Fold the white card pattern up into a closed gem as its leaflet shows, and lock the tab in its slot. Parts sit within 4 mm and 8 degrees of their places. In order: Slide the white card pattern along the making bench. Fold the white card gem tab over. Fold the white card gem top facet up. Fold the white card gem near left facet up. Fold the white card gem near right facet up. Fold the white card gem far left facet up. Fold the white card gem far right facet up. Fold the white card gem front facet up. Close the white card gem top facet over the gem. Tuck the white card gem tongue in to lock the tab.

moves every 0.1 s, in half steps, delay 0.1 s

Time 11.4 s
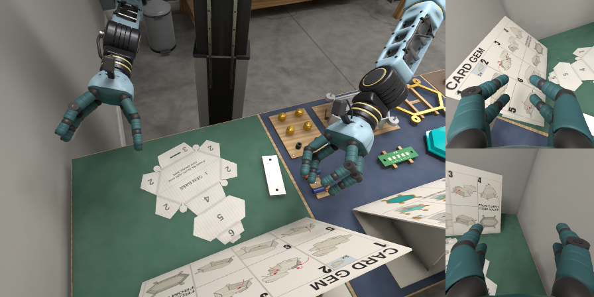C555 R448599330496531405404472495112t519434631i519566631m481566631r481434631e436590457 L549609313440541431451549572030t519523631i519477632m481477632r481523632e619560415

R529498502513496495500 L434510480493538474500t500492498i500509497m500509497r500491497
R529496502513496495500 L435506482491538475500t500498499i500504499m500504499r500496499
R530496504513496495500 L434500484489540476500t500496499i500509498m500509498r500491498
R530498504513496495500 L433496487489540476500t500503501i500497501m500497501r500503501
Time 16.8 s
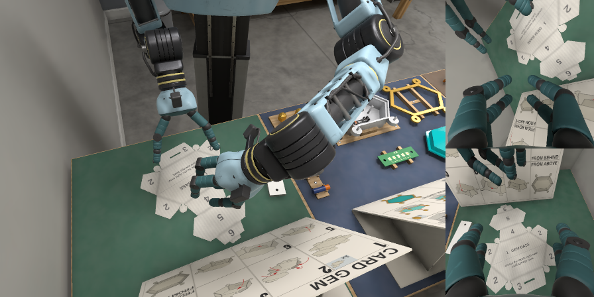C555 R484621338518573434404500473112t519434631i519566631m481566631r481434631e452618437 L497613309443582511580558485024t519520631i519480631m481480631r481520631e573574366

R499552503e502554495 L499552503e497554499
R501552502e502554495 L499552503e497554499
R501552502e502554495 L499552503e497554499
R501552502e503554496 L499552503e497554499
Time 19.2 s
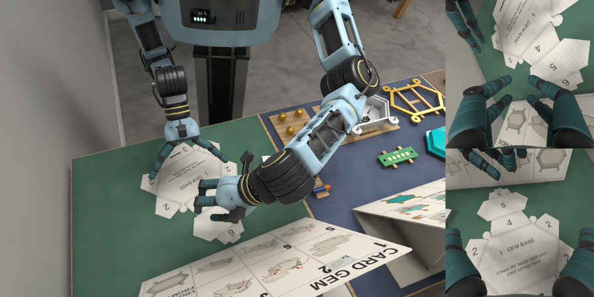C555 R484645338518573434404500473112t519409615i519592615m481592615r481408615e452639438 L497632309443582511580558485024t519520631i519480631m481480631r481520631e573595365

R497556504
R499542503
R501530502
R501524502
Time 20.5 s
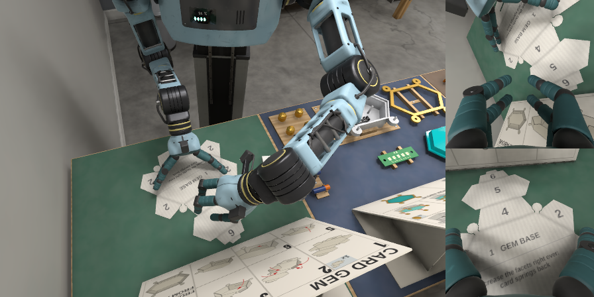C555 R484658338518573434404500473112t519409615i519592615m481593614r481408615e449639443 L497632309443582511580558485024t519520631i519480631m481480631r481520631e573594365

Rm500496504r500503503
R500506504500504500500m500499501e498500501
R499506510500512500500
R498506517500520500500
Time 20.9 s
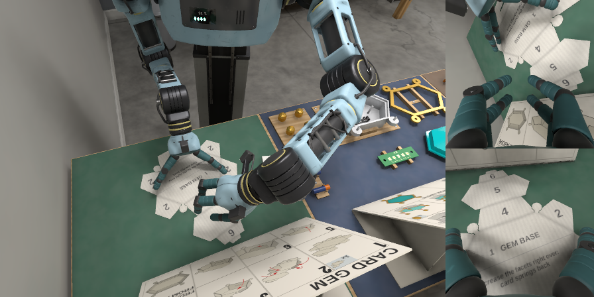C555 R484658338518573434403500474112t519409615i519592615m481592616r481408615e449639443 L497632309443582511580558485024t519520631i519480631m481480631r481520631e573594365

R497506523500526500500
R495506528500530500500
R494506531500534500500m500503497r500496496
R494506531498536501500e530488534
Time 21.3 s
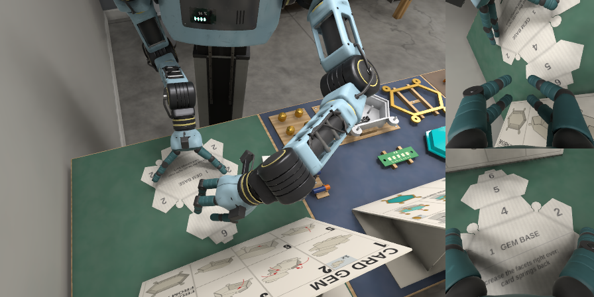C555 R483658341508573433401500488112t519409615i519592615m481593615r481408615e453638447 L497632309443582511580558485024t519520631i519480631m481480631r481520631e573594365

R494504533498538501500m500503497e516490525
R494502533498538501500e503496514
R494502535500538500500e498498508
R494502533500538500500e494500501
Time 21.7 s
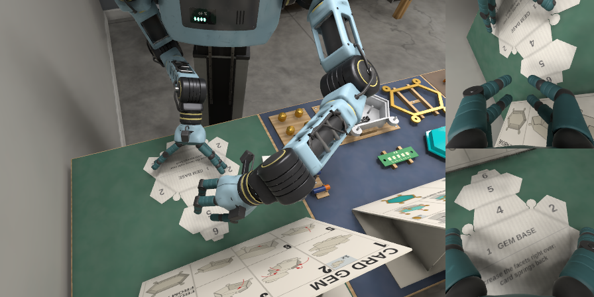C555 R482659346494573432400500509112t519409615i519592615m481596612r481404611e456636452 L497632309443582511580558485024t519520631i519480631m481480631r481520631e573595365

R495500532500538500500e494500497
R495500532500536500500e498500497
R494500531500534500500e503500496
R495500528500530500500m500498502r500503503e503502496
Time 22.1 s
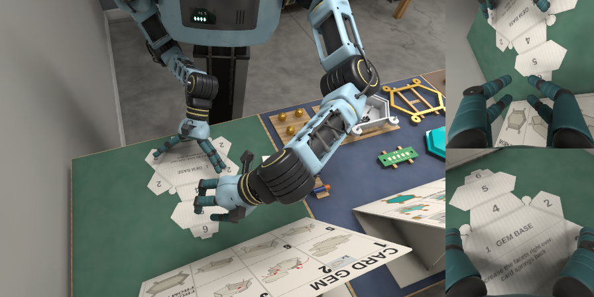C555 R481659351480573435404500529112t519409615i519592615m481596611r481403611e455636453 L497632309443582511580558485024t519520631i519480631m481480631r481520631e573594365

R496500525500528500500m500499501r500502502e502502492
R496500521498522501500e501502493
Rm500499501r500502502
Rr500503503
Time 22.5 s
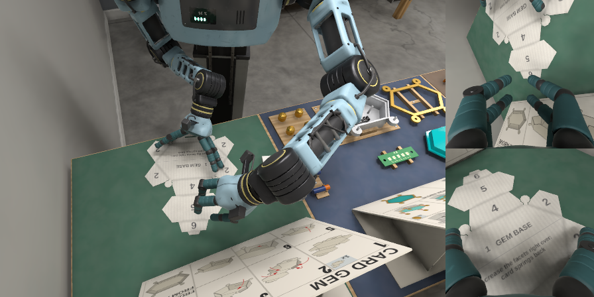C555 R480659355471573438410500543112t519409615i519592615m481596612r481404612e456636452 L497632309443582511580558485024t519520631i519480631m481480631r481520631e573594365

Rm500498502r500504504
Rr500505504
hold
R499502503500502500500
R499502507500506500500
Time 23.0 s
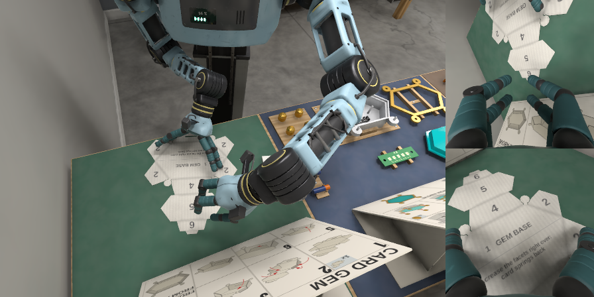C555 R480659356470573438410500544112t519409615i519592615m481595612r481406613e455637452 L497632309443582511580558485024t519520631i519480631m481480631r481520631e573594365

R498502513501512502500m500495504r500503503
R497502515501516502500r500504504e510498497
R498502517501516502500m500494506r500505505e505500493
R500502512500512500500m500491507e501502493
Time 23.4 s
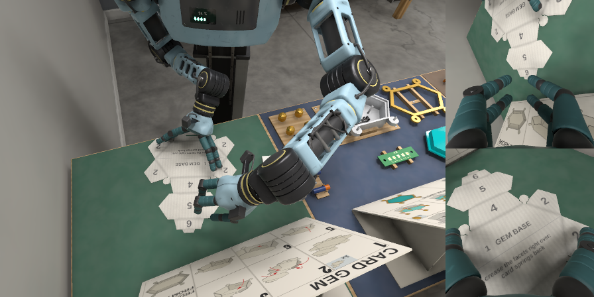C555 R479658357466573441413500550112t519409615i519592615m481593614r481406613e457636452 L497632309443582511580558485024t519520631i519480631m481480631r481520631e573594365

Rm500491508r500508507
Rr500509508
R499504503
hold
hold
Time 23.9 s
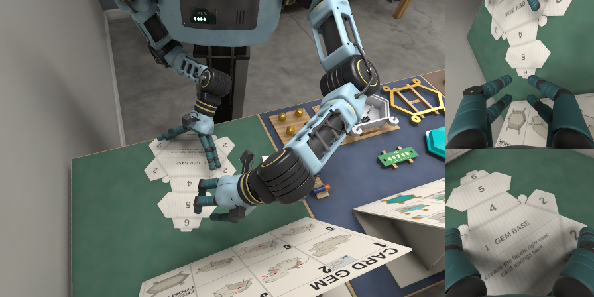C555 R479658358464573442415500553112t519409615i519592615m481591616r481408615e457636451 L497632309443582511580558485024t519520631i519480631m481480631r481520631e573594365

R497472499502498495500t500526516i500473517m500473516r500527516e495504487
R496442497503492489500i500474516m500470517e499504482
R495436491507484480500m500467515r500532515e500504484
R496448489508478473500m500485505r500513505e501502490
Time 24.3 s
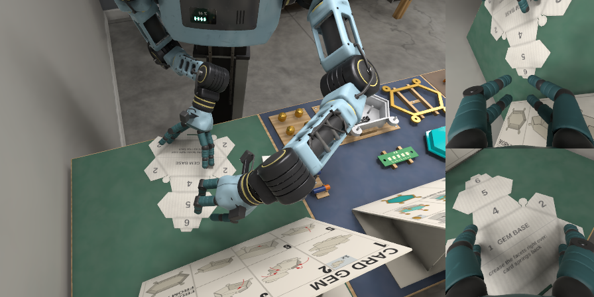C555 R479653358468575442414502550112t519431630i519572629m481569630r481429629e456637450 L497632309443582511580558485024t519520631i519480631m481480631r481520631e573594365

R493466488509474467500m500499500r500503501e498502492
R493474488511474466500m500505498r500497499e489506485
R493480488511472466500r500496499e489506481
R495482487510472465500m500503499e494506478
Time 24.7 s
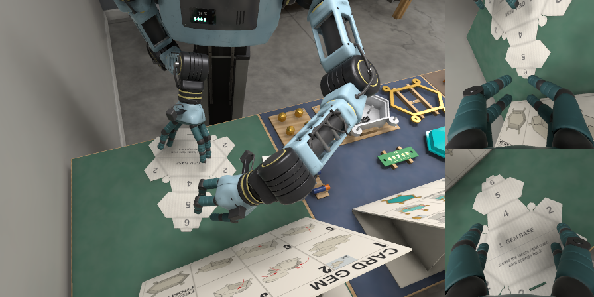C555 R479647356491583445409516538112t519434631i519566631m481563632r481436632e456637449 L497632309443582511580558485024t519520631i519480631m481480631r481520631e573594365

R494484485510472465500e501504477
R495486487510472465500e505504472
R495486487510472465500e494506464
R495486487510472465500e482508455
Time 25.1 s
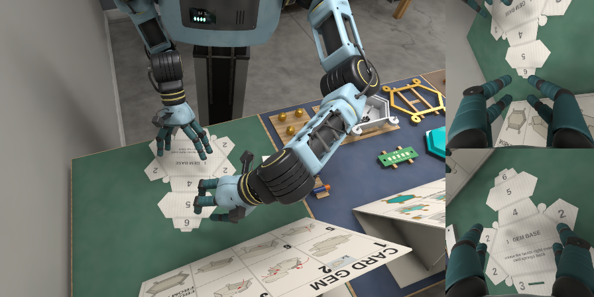C555 R479645353517586451409532525112t519434631i519566631m481565631r481434631e456638445 L497632309443582511580558485024t519520631i519480631m481480631r481520631e573594365

R494486485510472465500e483506450
R494488485511472466500e492504449
R496488484510472465500e487504448
R497488486510472465500e474504446
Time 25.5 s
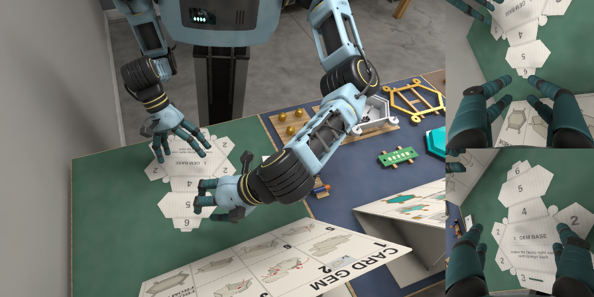C555 R479643351541583461414549513112t519434631i519566631m481565631r481434631e454639438 L497632309443582511580558485024t519520631i519480631m481480631r481520631e573594365

R497488486512472464500e461502446
R495488487512472464500e456500447
R494488485512472464500e453498448
R494488485510472465500e453496448 L499506503
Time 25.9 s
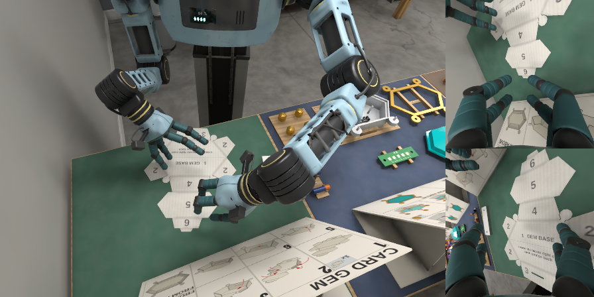C555 R479641348562574475424565503112t519434631i519566631m481565631r481434631e449640429 L497632309443582511580558485024t519520631i519480631m481480631r481520631e573594365

R496488484510472465500e452492451 L502532503491498500500
R497488486510472465500e453490453 L504566503487496501500
R497488486511472466500e455486452 L502590503486496503500
R497490486511474466500e457486455 L500596504
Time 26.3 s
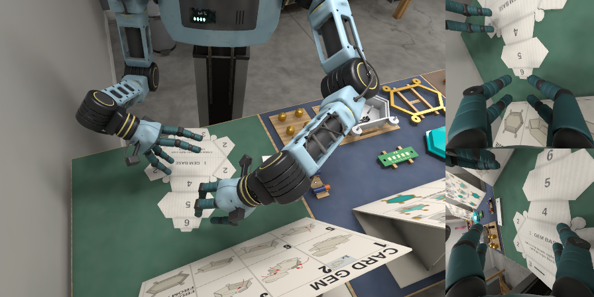C555 R478639346579561492439579497112t519434631i519566631m481565631r481434632e441639421 L497639309443582506581557484024t519520631i519480631m481480631r481520631e575597367

R497502490507482475500e463488470 L498576505496498500500
R497514495e471494489 L498552505
R498522501e477498504 L498532505502500499500
R500526504e479500507 L498524505
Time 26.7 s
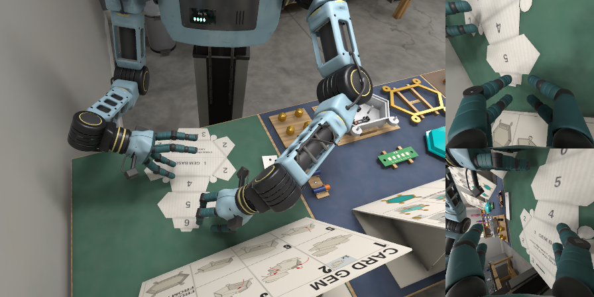C555 R478640344586550503450586495112t519434631i519566631m481565631r481434631e434637415 L497651309443582504580557483024t519520631i519480631m481480631r481520631e574602369

R502522503e479498507 L497516504504500500500
R499518503e480498505 L497512502506500499500
R499512503e480496502 L498510501508500498500
R498510501e480496502 L498508501508500498500
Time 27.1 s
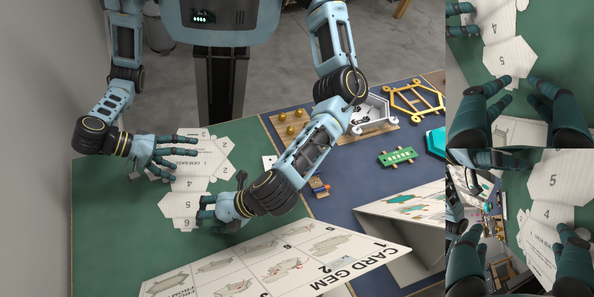C555 R478643345587550503450587494112t519434631i519566631m481565631r481434631e431637417 L497654310443582507580557485024t519520631i519480631m481480631r481520631e572603369

R501508502
L501502502
hold
Rm500503499
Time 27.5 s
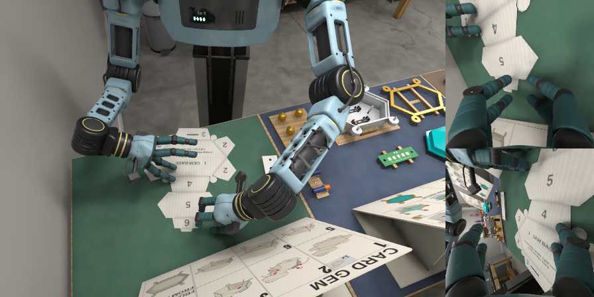C555 R478644344586550502450586494112t519434631i519565631m481563632r481434631e428636417 L496655310443582509581557486024t519520631i519480631m481480631r481520631e570603369

Rm500504499
Rm500505499 Lt500501501r500501501
Ri500502499m500505498 L499500503t500502501
Rm500506498 L496500505
Ri500502499 L494500506
Rm500507497 L491500509
Ri500502499 L491500509
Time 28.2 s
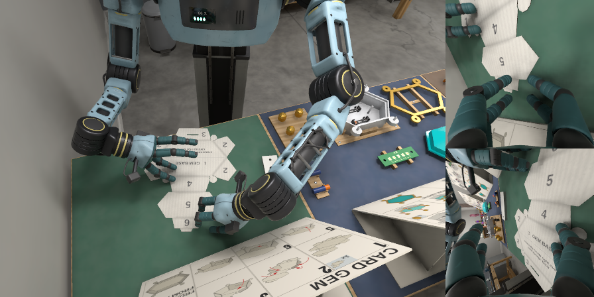C555 R478644344586551503449586494112t519434631i519565631m481563632r481434631e428636417 L496655310444582509581557486024t519520631i519480631m481480631r481520631e570603369

Rm500508497 L490500510
Rm500508497
Rm500509497 Lt500502500
Ri500502500
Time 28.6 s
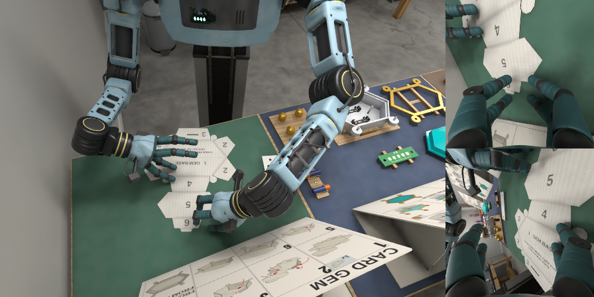C555 R478644344586551503449586495112t519434631i519565631m481563632r481434631e428636417 L495655311444582509581557486025t518521631i519480631m481480631r481520631e570603369

Rm500509496
L496502505
Rm500510495 Lt501500501
R501504502i500502499
hold
R501504502m500510496 L496500505
L496498505t501500500
Rm500511495 L496496505
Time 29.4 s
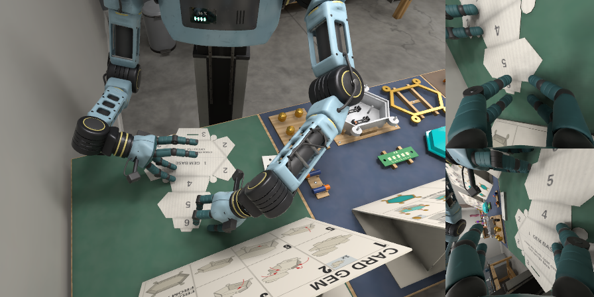C555 R478644344586551502449586495112t519434631i519565631m481564632r481434631e428636417 L495655311444582509581557486025t518521631i519480631m481480631r481520631e569603369

L496492505t501499500
Rm500512495 L497488506
Rm500512495 L497484506t500497500
L498480508t500496499
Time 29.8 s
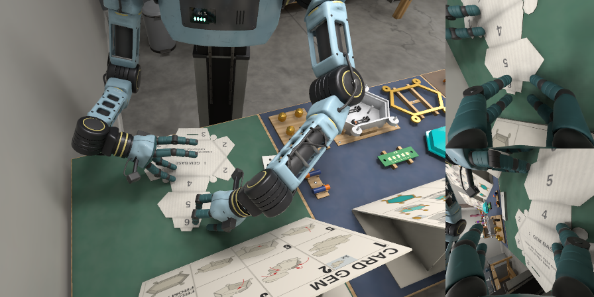C555 R478644344586551502449586495112t519434631i519566631m481564631r481434631e428636417 L494654311444582509581557486027t519523632i519480631m481480631r481520631e570603369

Ri500502499 L498476508
L497474511t501495499
Rm500512495 L496472514t501495499
Rm500512494 L495472516
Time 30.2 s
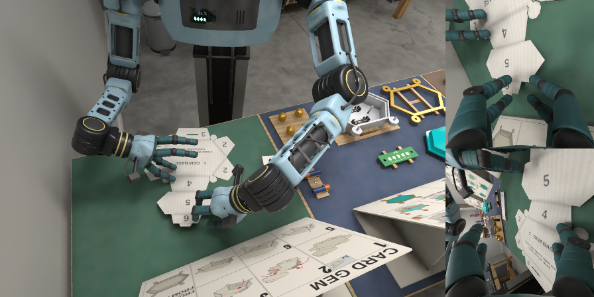C555 R478644344586551503449586495112t519434631i519566631m481565631r481434631e428636417 L495650312444582508581557486026t519522632i519480631m481480631r481520631e571602368

L496474521t501495499
Rm500513494 L497476520t500494498
L495484516
hold
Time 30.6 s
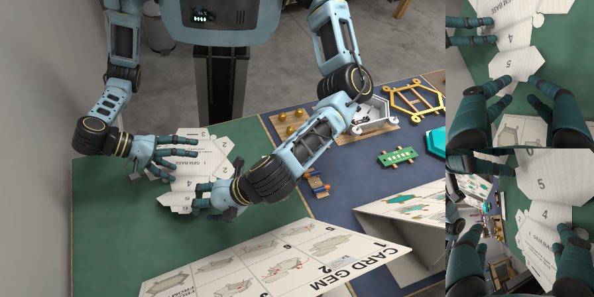C555 R478644345586551503449586495112t519434631i519566631m481565631r481434632e428636417 L495646314444582509581557486024t519520631i519480631m481480631r481520631e574601369

hold
hold
R498498501499500498500t500505500i500493501m500501498r500506500 L502496499498500508500t501503500i500493501m500494501r500506500
R497490502498500501500t500511500i500487501m500490500r500512500 L507492492493498516500t501517500i500482501m500479501r500518500
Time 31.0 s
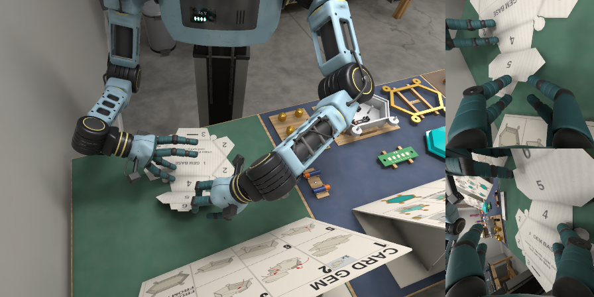C555 R478644345586551503449586495112t519435631i519567631m481565631r481434632e428636417 L495645315444582509581557486024t518520631i519480631m481479631r481521631e575601369

R496486500t500511500i500487501m500489500 L507492480493492525500t500523500i500481500m500478500r500519500
R496484500497500504500t500510499i500489499m500487500r500510499 L505492472498486529500t500517500m500486500
R496484500498500505500t500510499i500490499m500488500r500510499e488494491 L499494466501480531500t499507500m500495499
R495484498498500508500t500511500i500490500m500488500r500510500e481492490 L496498463501478531500
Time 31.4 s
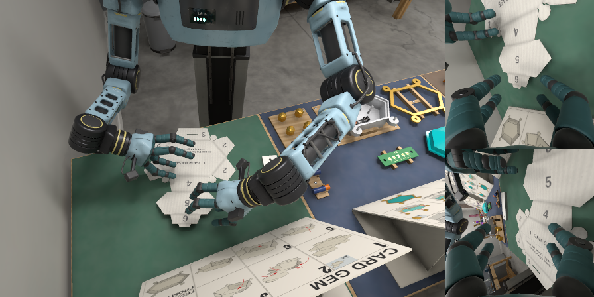C555 R477642344585552502448585495087t519449631i519552631m481553631r481448631e428636417 L495644311433574504573567488063t519541631i519461631m481460631r481539632e577604371

R495482496496500509500t500512500i500488500m500488500r500511500e474488487 L491508464501480522500
R495484491496500509500t500512500i500488500m500488500r500512500e473488485 L488518466500484512500t500499500
R498486488494500510500t500512500i500489500m500488500r500511500 L485524469500486504500
R495490482492500511500t500512500i500488500m500488500r500511500 L483526470498486501500
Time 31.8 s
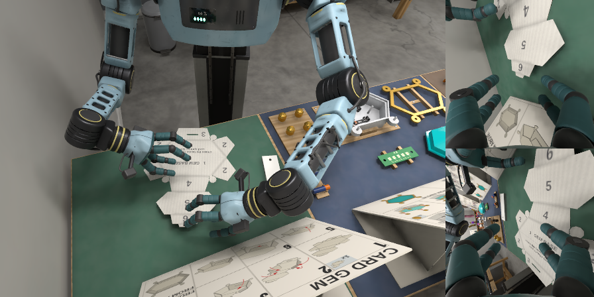C555 R476640343582557501444582493059t519463631i519539631m481539631r481461631e424634415 L493645305425566497566575496065t518541631i519460631m481460631r481540631e576607372

R497492479490500515500t500512500i500488500m500488500r500512500 L477520476498486501500
R499494473488500516500t500511500i500488500m500488500r500512500 L470514483500488500500
R501496469488500516500t500505500i500493500m500490500r500511500 L464510488500488500500
R502500467487502514500t500504500i500494500m500495500r500506500 L463508491499488498500
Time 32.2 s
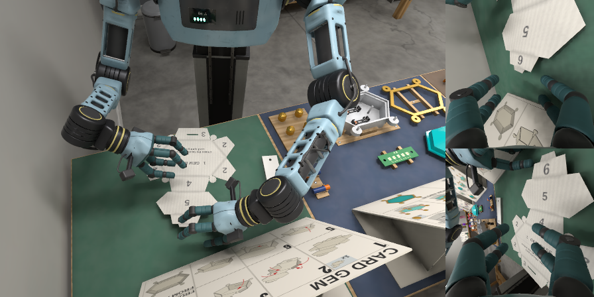C555 R476639339578563498437577488032t519478631i519525631m481525631r481474632e422633411 L489649300425565492565576501064t518540631i519460631m481460631r481540631e570607371

R503504464485502515500i500497499m500497499r500503499 L466504496
R505504463485502513500t500507498i500490497m500492497r500508497 L470502500
R506508462485502513500t500501500i500498500m500498500r500502500 L475500505
R509508463485502513500t500499501 L478500506
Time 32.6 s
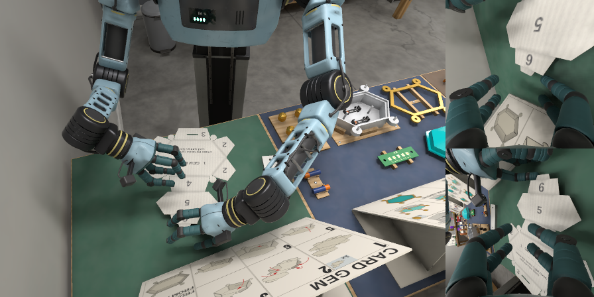C555 R476639333573568493432571484023t519481631i519520630m481520630r481479631e422631407 L484650299426566488566575503064t518540631i519460631m481460631r481540631e566607370

R511512462485504513500t500497501 L478498506
R512512464486504512500 L480498505
R511514466488504511500 L484498504
R508514470489502509500
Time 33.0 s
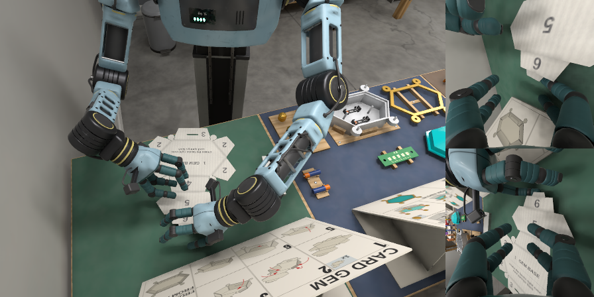C555 R478642325567573486426564479024t519480631i519520631m481520631r481480631e423629403 L480650299426566488566575503064t518540631i519460631m481460631r481540631e563606370

R507516475491502508500
R504516479491502505500
R503518485
R500516488497502502500
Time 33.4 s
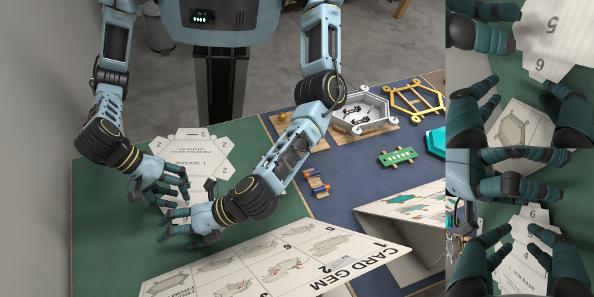C555 R479645321564575481423560476024t519480631i519520631m481520631r481480631e425629401 L479650299426566488566575503064t518540631i519460631m481460631r481540631e562606370

R500516491497502502500
R498514492
R497512495
R498510497
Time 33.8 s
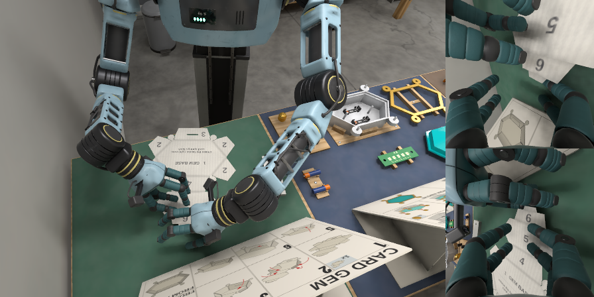C555 R478647319563575480423559476024t519480631i519520631m481520631r481480631e425629401 L479650299426566488566575503064t518540631i519460631m481460631r481540631e562606370

hold
R500502500
hold
hold
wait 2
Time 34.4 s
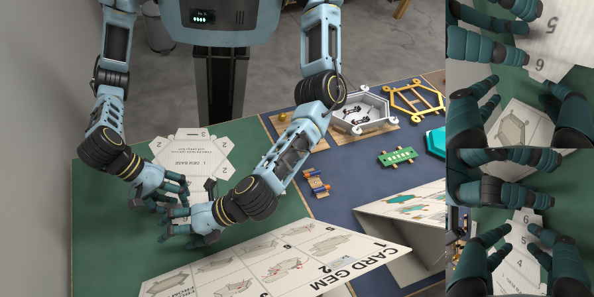C555 R478649318563575479423559476024t519480631i519520631m481520631r481480631e425629401 L479650299426566488566575503064t518540631i519460631m481460631r481540631e562606370

hold
L504498503
R502498503
hold
hold
R501498502
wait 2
R500506500498500501500 L499500503501498502500
R500512500
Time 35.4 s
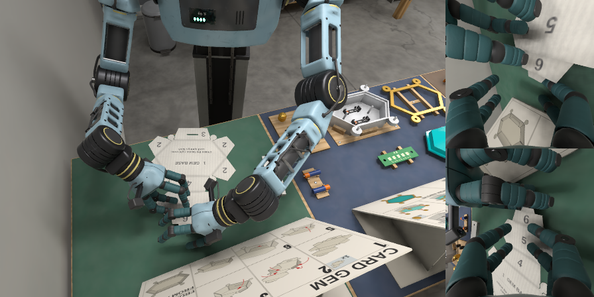C555 R478648318563575479423559476024t519480631i519520631m481520631r481480631e425629401 L479650299426566488566575503064t518540631i519460631m481460631r481540631e562606370

R500518500 L498500505
R500518500500498500500 L500498504498498501500
R500516500
R501514502
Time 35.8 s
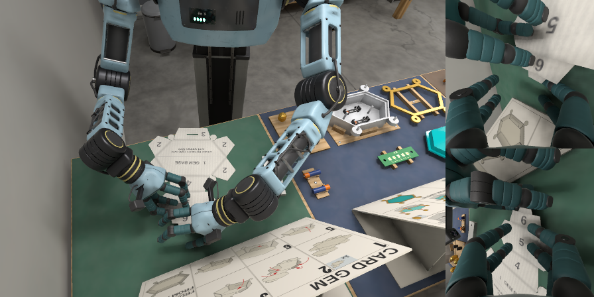C555 R478651318563575479423558475024t519480631i519520631m481520631r481480631e425629401 L479650299425565487565576504064t518540631i519460631m481460631r481540631e563607370

R501512502m500501500 L501498502500500500500
R501512502
R501512502
R501512502m500504501
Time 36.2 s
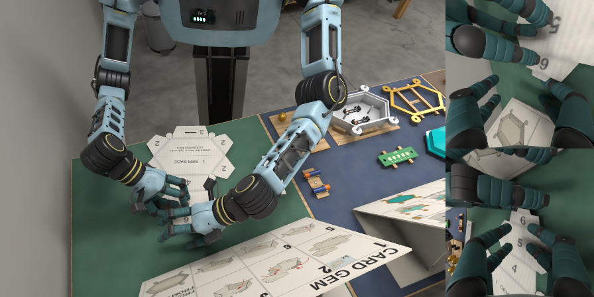C555 R478653318563575480423558475024t519480631i519520631m481518630r481480631e426629402 L479650299425565487565576504064t518540631i519460631m481460631r481540631e563607370

R501510502505500502500
R502508499512500500500m500505502
R503508496519500501500m500507503
R502508495524500502500m500508503
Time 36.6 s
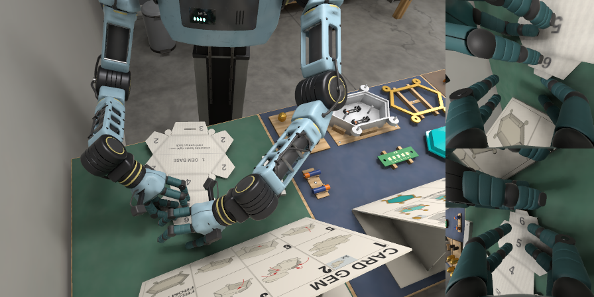C555 R478654317563576482423559476024t519480631i519520631m481516629r481480631e426629401 L479650299425565487565576504065t518541631i519460631m481460631r481540631e563607370

R503508494529500502500m500509503
R503508494529502502500m500511503
R502506492529502502500
R502506492529500502500i500504501m500512504
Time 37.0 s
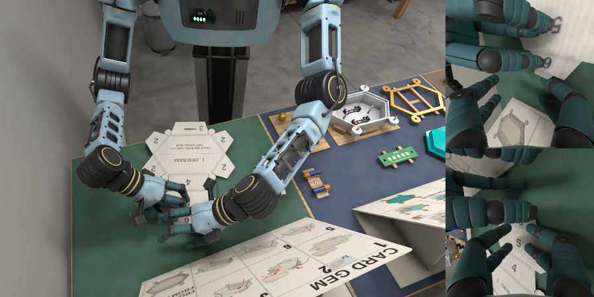C555 R478655316562578493422561485022t519480631i519517630m481516630r481480631e428625394 L479650299425565487565576504065t518541631i519460631m481460631r481540631e563607370

R502506492529500502500m500513504
R503506494526500501500i500506502m500513504 Lt501500500
R503506496517500502500i500506502m500514503
R502504499i500507502
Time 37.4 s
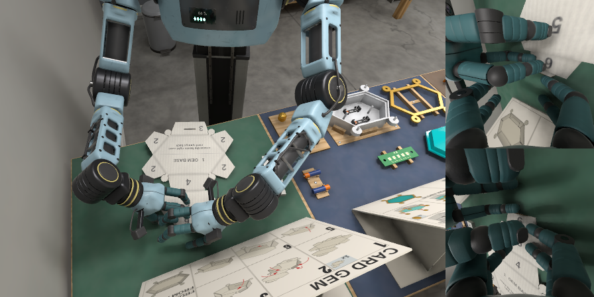C555 R478655315561579506421562496022t519480631i519517630m481517631r481480631e431620387 L479650299425565487565576504065t518541631i519460631m481460631r481540631e563607370

Rm500514502
Ri500508502
hold
Ri500509503
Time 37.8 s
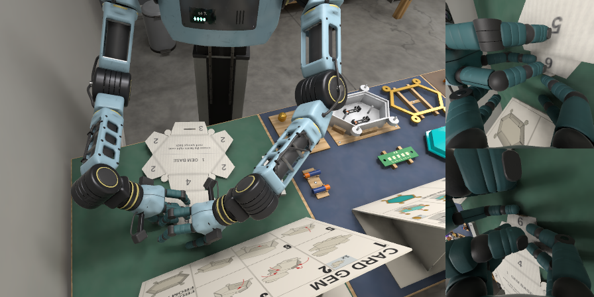C555 R478655315561579509421561498022t519480631i519518630m481519631r481480631e432618385 L479650299425565487565576504065t519541631i519460631m481460631r481540631e563607370

Rm500513502
Ri500509503 L501500502500498500500
Ri500510503 L504500503503490501500t499500500
Ri500510502m500513501 L507500501505482502500
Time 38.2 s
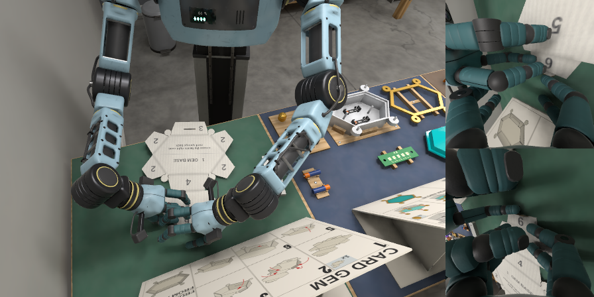C555 R478655315561579509421561498022t519480631i519518631m481520631r481480631e432618385 L479650300425565487565576504065t519541631i519460631m481460631r481540631e563607370

L509498500505478502500e527504503
Ri500511502 L510498501508476502500
L508498502510476501500
Ri500512503 L507498505513478502500
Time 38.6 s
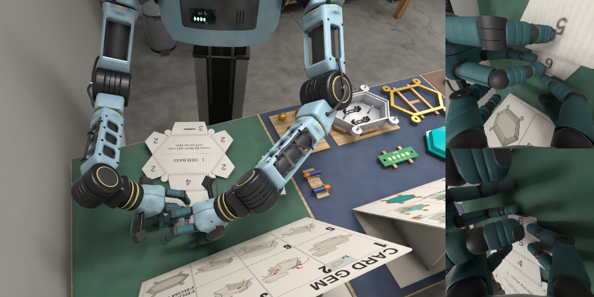C555 R478655315561579509421561498023t519480631i519518630m481521631r481480631e432619385 L480650299427565480564576514064t518540631i519460631m481460631r481540631e567608371

L504496507511482503500t501500500
L505498509509484504500
Ri500512503m500511502 L503498510506486503500t501501500
Ri500513503 L501500511504488503500
